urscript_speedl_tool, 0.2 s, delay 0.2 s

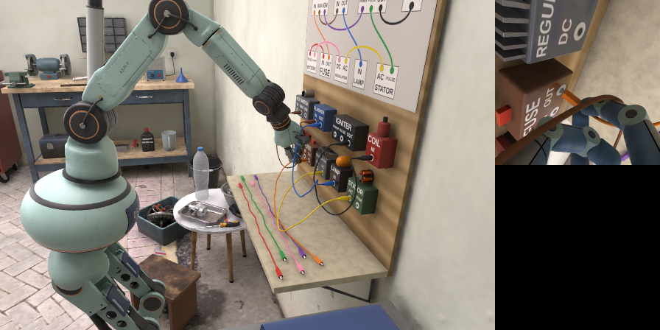R 180 409 1097, 46 83 32, -88 48 1, 16, tips 0 28 101, 8 7 145, -6 7 144. Base. Camera 547, 0 37 93, 100 -1 0

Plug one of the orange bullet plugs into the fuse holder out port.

speedl(in_tool([0.000, 0.000, 0.000, 0.00, 0.00, 0.00]), a=5)
rq_move(253)
set_thumb([0.000, 0.000, 0.000])
set_index([0.005, -0.008, 0.001])
set_middle([-0.008, -0.008, 0.004])
set_base([0.000, 0.000, 0.00])
